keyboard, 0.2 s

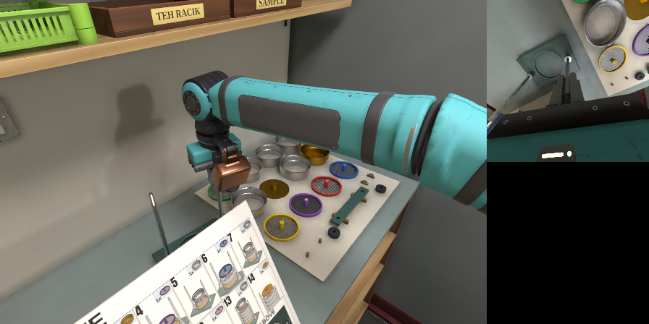R -74 418 523, 0 100 0, 89 0 46, 10. Base. Camera 1407, -2 56 83, 100 3 0

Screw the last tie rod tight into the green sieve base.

> e21 x10
